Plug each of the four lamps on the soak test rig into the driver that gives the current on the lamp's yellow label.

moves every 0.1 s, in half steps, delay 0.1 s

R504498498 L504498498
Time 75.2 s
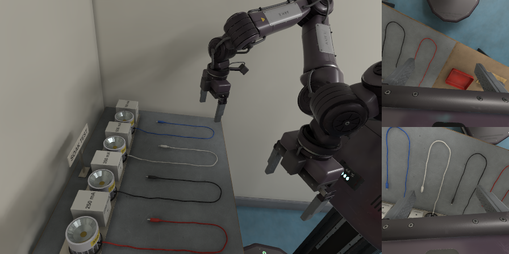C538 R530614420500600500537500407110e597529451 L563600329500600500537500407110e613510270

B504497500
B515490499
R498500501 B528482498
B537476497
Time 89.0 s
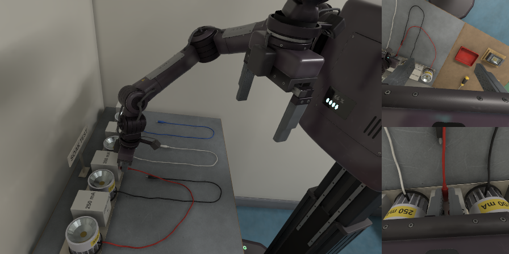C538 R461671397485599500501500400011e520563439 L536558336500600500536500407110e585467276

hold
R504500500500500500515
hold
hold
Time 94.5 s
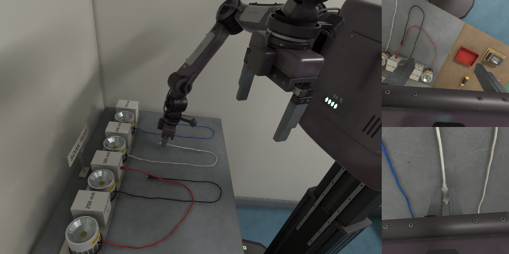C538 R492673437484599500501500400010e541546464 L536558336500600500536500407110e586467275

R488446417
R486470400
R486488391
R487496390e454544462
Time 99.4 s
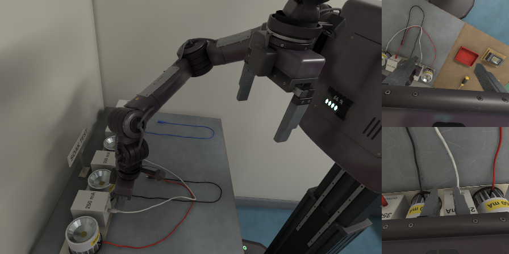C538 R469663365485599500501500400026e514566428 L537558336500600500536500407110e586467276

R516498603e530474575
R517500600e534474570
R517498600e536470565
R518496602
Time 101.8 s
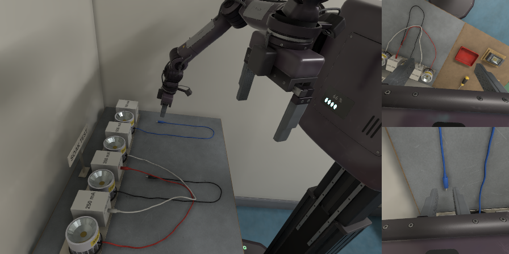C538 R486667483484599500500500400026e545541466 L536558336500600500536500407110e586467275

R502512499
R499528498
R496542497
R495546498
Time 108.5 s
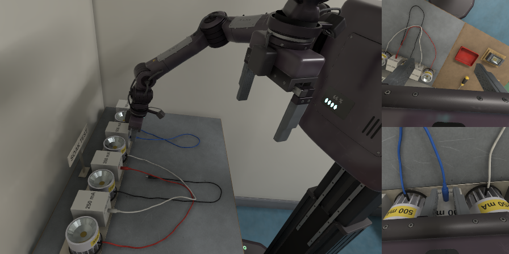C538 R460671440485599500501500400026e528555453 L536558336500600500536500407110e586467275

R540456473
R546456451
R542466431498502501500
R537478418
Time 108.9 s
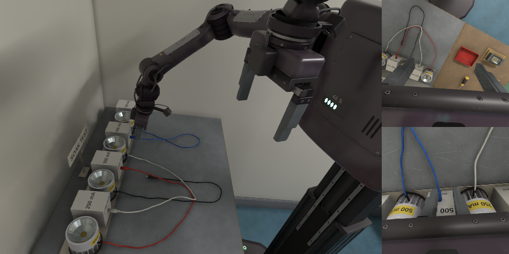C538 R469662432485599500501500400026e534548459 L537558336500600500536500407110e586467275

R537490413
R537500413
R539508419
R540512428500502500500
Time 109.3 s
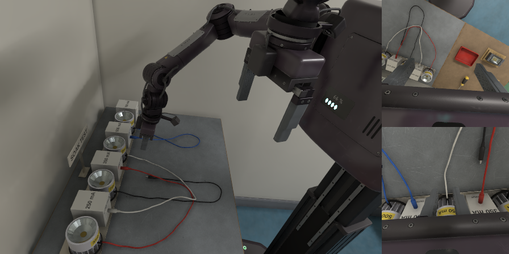C538 R476661413485599500500500400026e532551457 L536558336500600500536500407110e586467275

R534512442
R526510460e487512484
R514506481e490504490
hold
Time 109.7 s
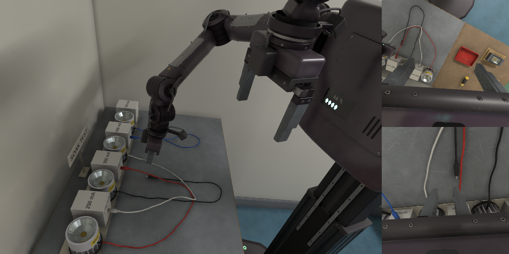C538 R483664403485599500499500400026e530554454 L537558336500600500536500407110e586467275

hold
hold
R490508499
R479520500501498502500
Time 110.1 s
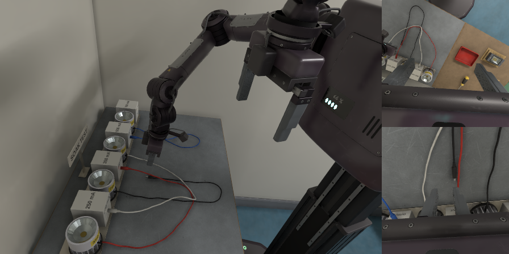C538 R482664403485599500499500400026e529554454 L536558336500600500536500407110e586467275

R476526502
R478530501
R482532501
R487532498
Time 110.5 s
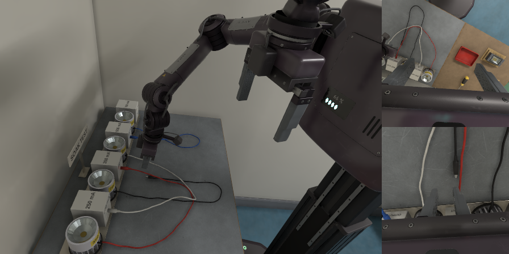C538 R477670403484599500500500400026e527557451 L536558336500600500536500407110e586467275

R494530490
R500526479
R510516472
R520508470
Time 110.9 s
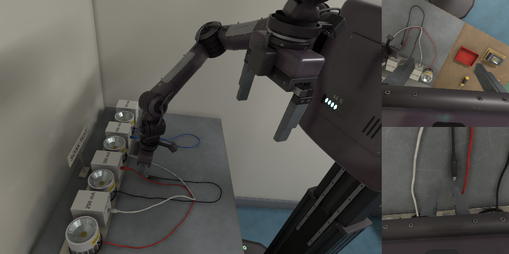C538 R475677401484599500500500400026e525562446 L537558336500600500536500407110e586467275

R532506480
R539508492
R538508499
R534506499
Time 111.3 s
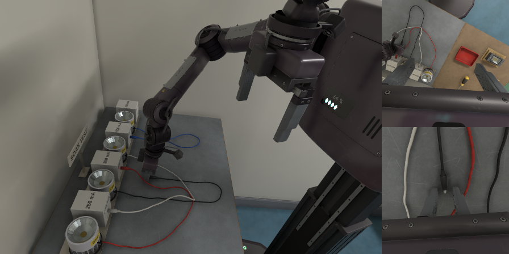C538 R482679397484599500500500400026e526564447 L537558336500600500536500407110e586467275

R523502501
hold
hold
hold
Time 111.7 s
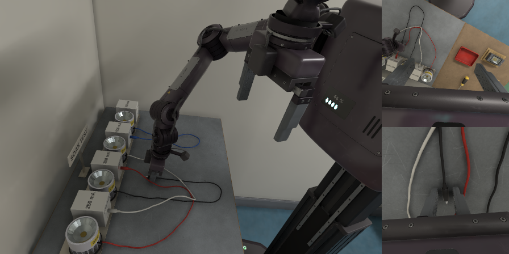C538 R486680397484599500500500400026e527564447 L536558336500600500536500407110e586467275

R502498499500500500474
R502498499
hold
hold
hold
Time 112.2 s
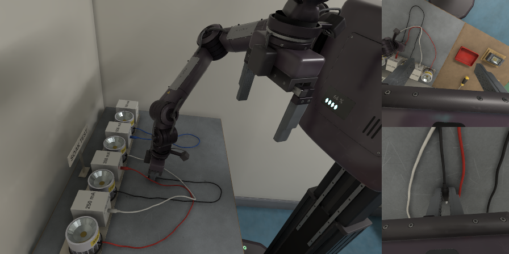C538 R485680397484599500500500400011e527564447 L537558336500600500536500407110e586467275

hold
R501486502
R499464510
R496442525
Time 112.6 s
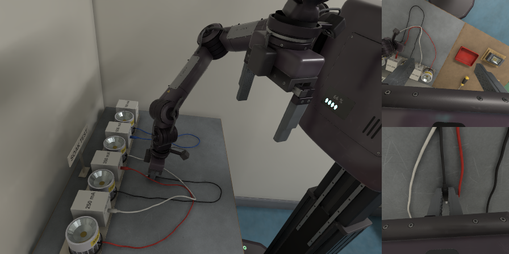C538 R485677398484599500500500400010e528562449 L536558336500600500536500407110e586467275

R496426546
R497434568
R497458589
R494480601
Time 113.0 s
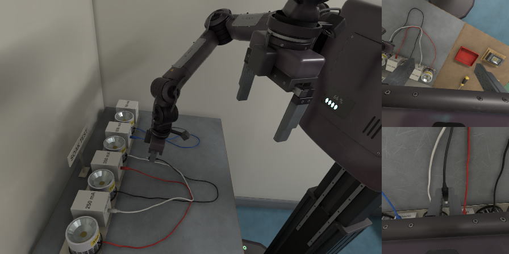C538 R484664412484599500500500400010e534551459 L537558336500600500536500407110e586467275

R496492608
R496498608
R495498606
R496498608
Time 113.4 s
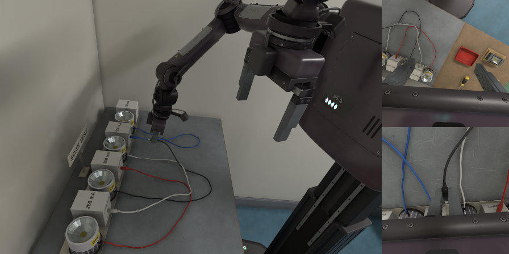C538 R482663433484599500500500400010e539545463 L536558336500600500536500407110e586467275

R496498608
R497498607
R497498607501498502500
R492500605
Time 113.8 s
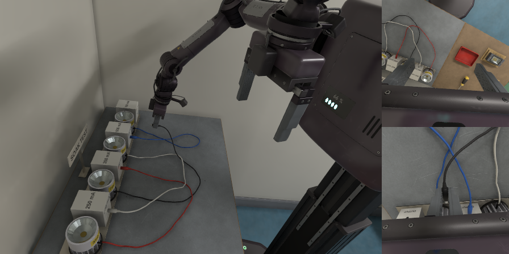C538 R481663460484599500501500400010e544540466 L537558336500600500536500407110e586467275

R485504604
R472516589
R450532567e449562462
R440534540
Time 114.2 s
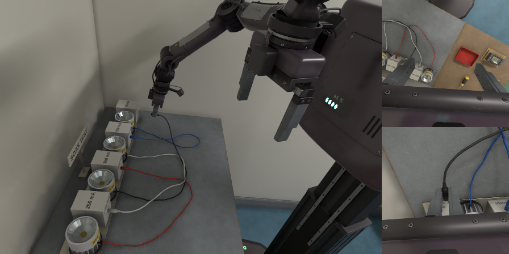C538 R476666478484599499501500400010e542544465 L537558336500600500536500407110e586467275

R440518520
R462508505
R483498498
hold
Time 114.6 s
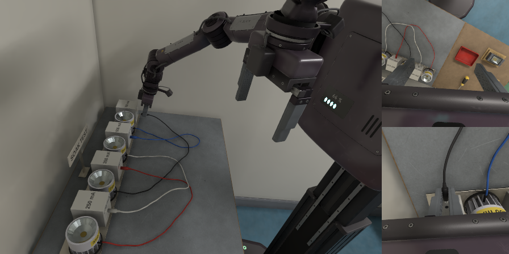C538 R464671482484599500501500400010e531556455 L536558336500600500536500407110e586467275

hold
hold
hold
hold
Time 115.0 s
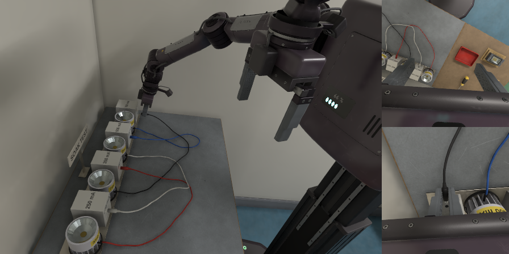C538 R464671483484599500501500400010e531556454 L537558336500600500536500407110e586467275

R503498496
R504496495
hold
hold
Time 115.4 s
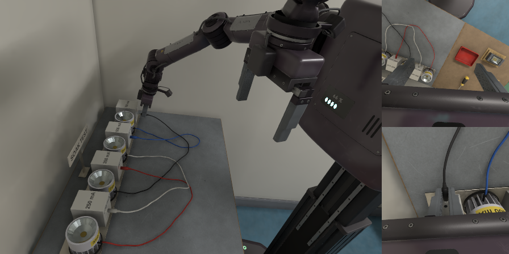C538 R464671482484599500501500400010e531556454 L536558336500600500536500407110e586467275

hold
R497498499499500498500
R491496500
R488496500
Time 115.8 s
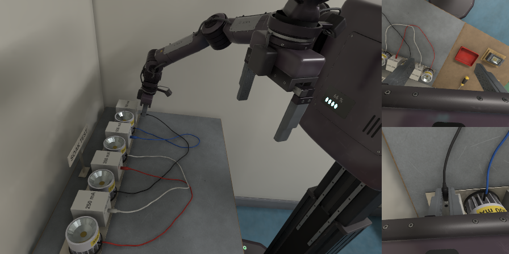C538 R463671482484599499501500400010e529557452 L537558336500600500536500407110e586467275

R486498499
R478500498
R470500499e458546428
R471498498e470536441
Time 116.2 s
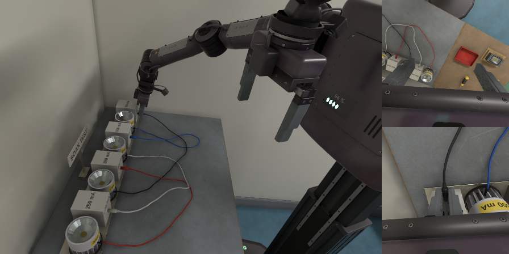C538 R460671483485599499501499400010e525561447 L537558336500600500536500407110e586467275

hold
hold
hold
R496500500
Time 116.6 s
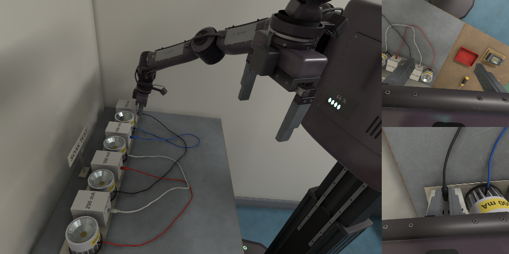C538 R460671483487599499501499400010e522565440 L537558336500600500535500407110e585467276

R504498500
hold
hold
hold
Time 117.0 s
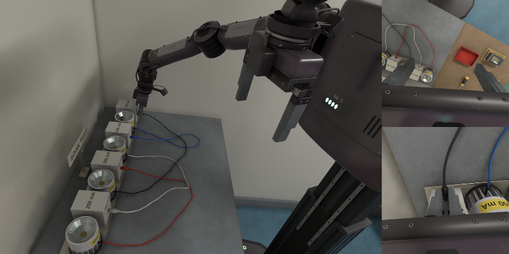C538 R460671483485599499501500400010e524561446 L536558336500600500536500407110e585467275

R501496497
hold
hold
R503496496501500502516
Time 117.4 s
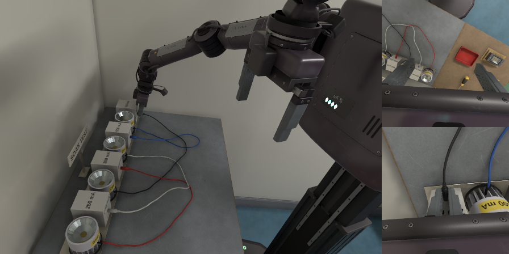C538 R460671483485599500501500400010e525561447 L536558336500600500536500407110e586467275

hold
hold
R503496498
hold
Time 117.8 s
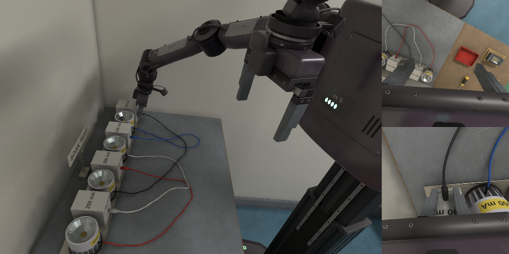C538 R459671483485599500501500400026e525561447 L536558336500600500536500407110e586467275

hold
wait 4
R508496498
hold
hold
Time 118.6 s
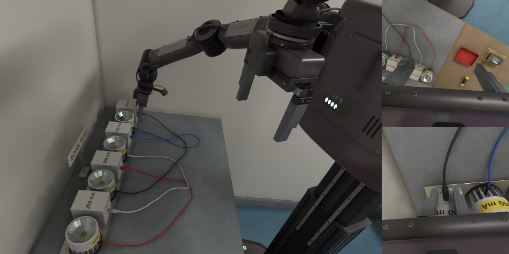C538 R460671483485599500501500400026e526560448 L536558336500600500536500407110e586467275

hold
R515476498500500500540
R526452497500500500540
R539430497500500500540
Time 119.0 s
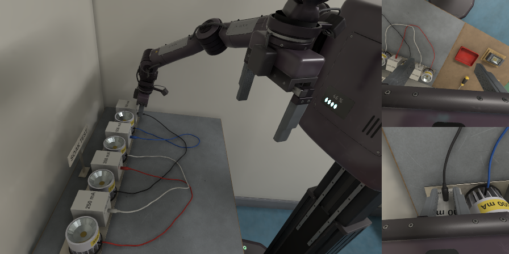C538 R461669482485599500501500400026e527558450 L536558336500600500536500407110e586467275

R552420491498500501540
R561418491498500501538
R565422489
R559436488
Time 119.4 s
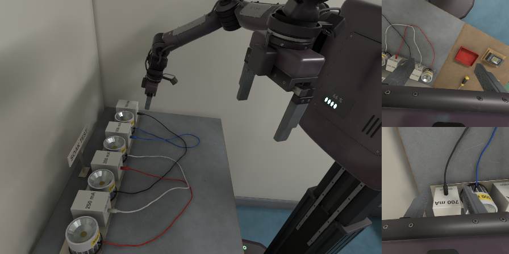C538 R472651482484599500501500400078e546536467 L537558336500600500536500407110e586467275

R547452490
R526476493
R510492497
hold
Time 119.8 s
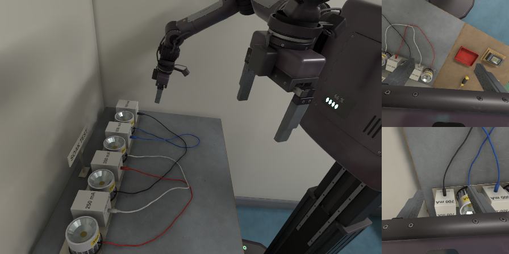C538 R480643480484599499501500400080e552530469 L537558336500600500536500407110e586467275

hold
hold
hold
hold
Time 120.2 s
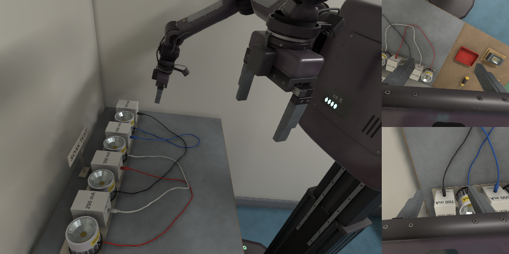C538 R480643480484599499501499400080e552530469 L536558336500600500536500407110e586467275

R502498499
hold
hold
R502498499
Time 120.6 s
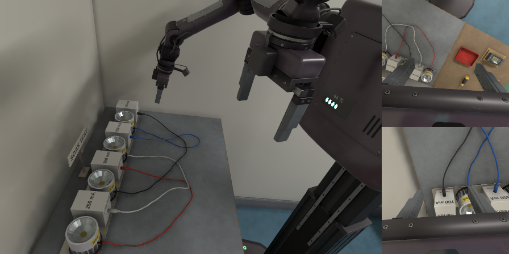C538 R480643480484599499501499400080e552530469 L537558336500600500536500407110e586467275

hold
hold
hold
hold
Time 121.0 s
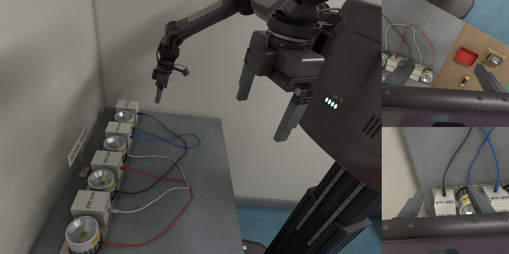C538 R480643480484599499501499400080e552530469 L537558336500600500536500407110e586467275

hold
hold
hold
hold
